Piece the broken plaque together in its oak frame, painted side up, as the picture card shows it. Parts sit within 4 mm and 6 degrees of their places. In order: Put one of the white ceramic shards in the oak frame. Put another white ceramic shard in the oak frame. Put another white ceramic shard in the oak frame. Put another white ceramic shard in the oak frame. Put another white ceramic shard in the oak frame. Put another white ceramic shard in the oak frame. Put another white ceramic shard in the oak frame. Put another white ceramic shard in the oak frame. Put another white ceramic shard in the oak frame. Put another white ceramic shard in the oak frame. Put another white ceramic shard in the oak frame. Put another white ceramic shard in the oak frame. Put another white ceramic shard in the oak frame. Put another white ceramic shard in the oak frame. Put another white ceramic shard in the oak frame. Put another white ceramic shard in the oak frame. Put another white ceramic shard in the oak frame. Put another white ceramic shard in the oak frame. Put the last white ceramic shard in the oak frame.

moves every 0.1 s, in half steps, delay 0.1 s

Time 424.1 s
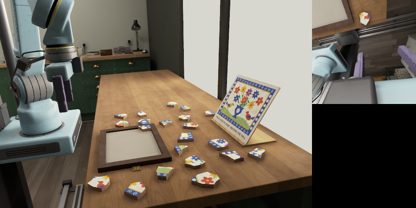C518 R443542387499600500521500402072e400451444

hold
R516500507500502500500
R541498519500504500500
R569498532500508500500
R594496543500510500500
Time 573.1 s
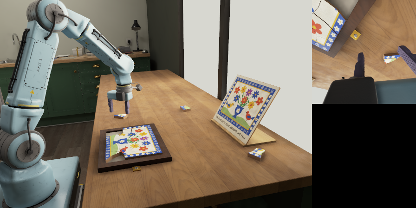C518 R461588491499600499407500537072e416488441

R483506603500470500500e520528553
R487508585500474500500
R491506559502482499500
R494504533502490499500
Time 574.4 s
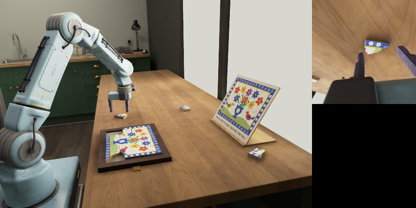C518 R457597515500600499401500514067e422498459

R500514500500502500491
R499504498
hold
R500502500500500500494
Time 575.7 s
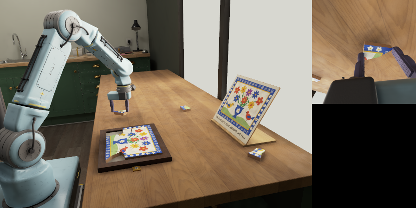C518 R458591506501600500400501508060e420493451

R511480386500476500500
R511496383498474501500
R511500380498474501500
R512502378498474501500
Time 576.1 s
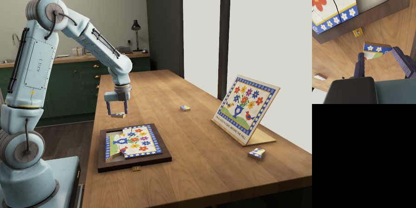C518 R460588485500600500400500491060e417487439

R511500380500476500500
R511500383500476500500
R511502380500476500500
R511502380498476501500
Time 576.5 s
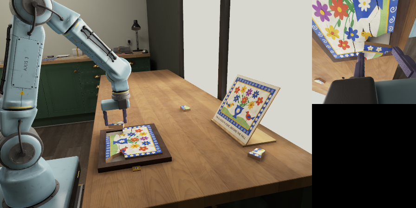C518 R462589459500600500404500473060e413483425

R513502382498474501500
R513504382498474501500
R512506385499476498500
R510512397499480498500
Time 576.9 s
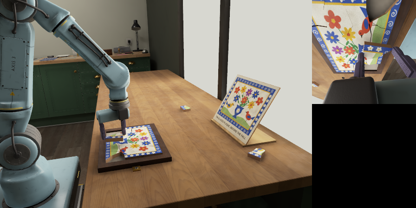C518 R464589433499600500411499455060e409481416

R509518416500484500500
R507516445498488501500
R505512471
R501506489
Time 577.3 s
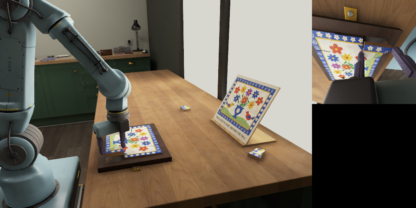C518 R466592417499600500416499445060e410481413

R502502496500500500500
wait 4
R501500502
hold
hold
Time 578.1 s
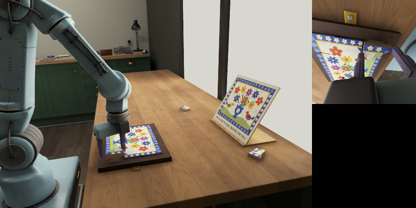C518 R466593417499600500416499445060e411481413

hold
R500504500
R500510500
R502512499
R500512500
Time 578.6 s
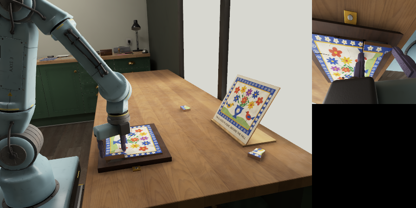C518 R466594417499600500416499445060e412481413

R501508502
R500504503
R501502504
hold
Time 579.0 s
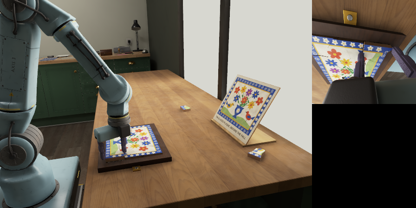C518 R466596417499600500416499445060e414482413

R500504503
R498506501
R500506500
R500504500500498500510
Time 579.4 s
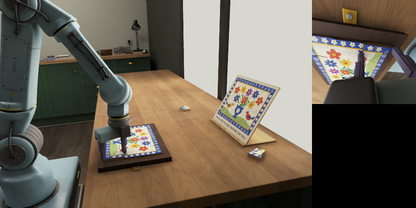C518 R466597417499600500416499445060e415482414

R499502498500500500506
hold
R500500500500500500500
hold
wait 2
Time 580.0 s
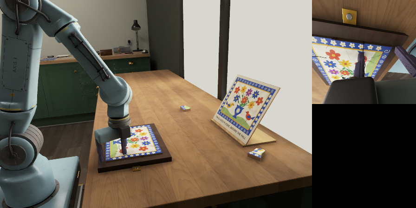C518 R466597417499600500417499445066e415482414

R500486500
R507472499500494500503
R544462498500464500503
R588464498500432500503
